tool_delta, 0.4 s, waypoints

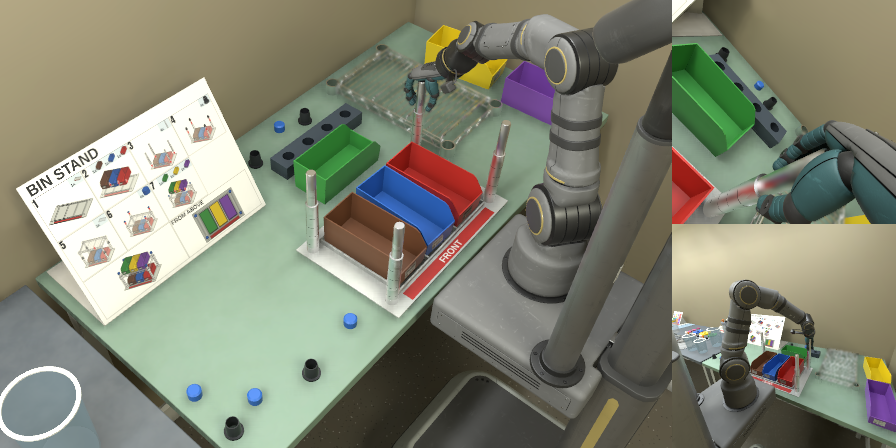R 187 976 1226, 2 100 -1, -77 2 64, 26, tips 13 20 105, 17 59 106, 4 59 106. Base. Camera 1146, 1 74 67, 100 -1 0

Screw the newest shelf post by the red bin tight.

R501502498498499386499t500500500i500500500m500500500
